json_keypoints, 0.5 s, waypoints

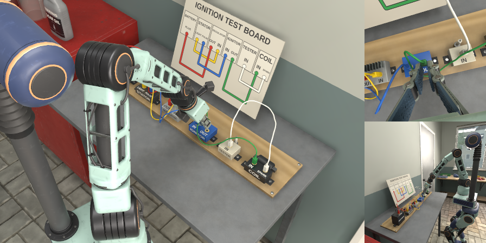R 468 245 102, 46 10 -88, 22 -97 1, 12. Base. Camera -112 -488 1123, 38 56 -74, 83 -55 0
{"arm": {"points": [413.4, 233.0, 208.2, 464.5, 260.3, 101.9, 471.6, 229.5, 102.1]}, "base": [0.0, 0.0, 0.000]}

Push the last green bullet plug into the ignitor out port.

{"arm": {"points": [416.3, 233.6, 188.2, 468.6, 255.2, 82.0, 473.0, 235.7, 82.1]}, "base": [-0.1, 0.4, 0.000]}
